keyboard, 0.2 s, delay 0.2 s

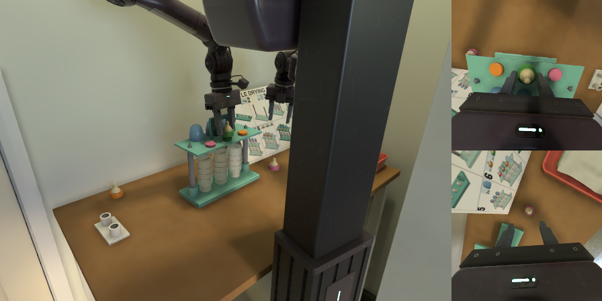R 194 346 1043, -4 99 13, 93 9 -34, 53. L -3 329 886, 9 99 -10, -73 0 -68, 42. Base. Camera 556, -1 41 91, 100 1 0

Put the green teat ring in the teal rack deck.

L> f3 x11
